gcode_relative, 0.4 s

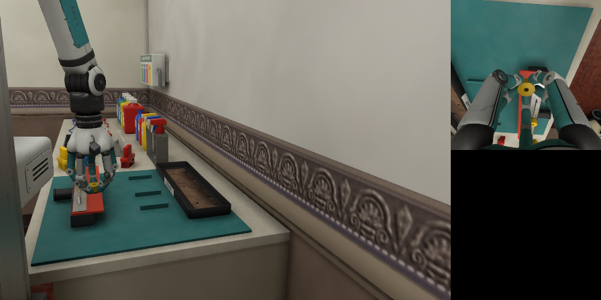R 357 -140 117, 4 -2 -100, 63 78 1, 24, tips 0 -18 145, 19 -5 146, 13 17 146, -12 17 147, -19 -6 145. Camera -502 -309 411, 96 -17 -23, -17 -99 3

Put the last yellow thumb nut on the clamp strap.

G91 G1 X22.6 Y21.5 Z-2.4 A-2.2 B1.1 C43.1 S9.4
M100 (index) -1.0 -1.0 0.0
M100 (middle) -1.0 0.1 -1.0
M100 (little) -1.1 0.3 0.1
